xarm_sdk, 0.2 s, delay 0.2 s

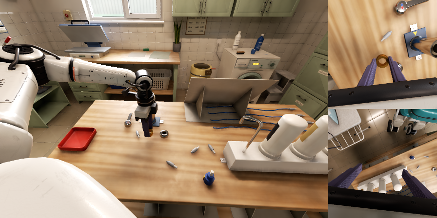R 418 -268 480, 0 0 -100, 0 100 0, 128. L 434 346 79, 0 0 -100, 91 40 0, 38. Head 35 38. Camera 140 50 532, 64 45 -62, 58 -82 0
right.set_servo_cartesian([417.7, -268.0, 480.4, 179.9, 0.1, 179.9])
right.set_gripper_position(850)
left.set_servo_cartesian([434.3, 346.4, 78.7, 179.9, -0.2, 113.9])
left.set_gripper_position(252)
head.move(35.2, 38.0)

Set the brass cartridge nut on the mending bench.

right.set_servo_cartesian([417.9, -268.1, 480.3, 179.9, 0.1, 180.0])
left.set_servo_cartesian([426.8, 341.7, 26.9, 180.0, 0.1, 107.8])
left.set_gripper_position(178)
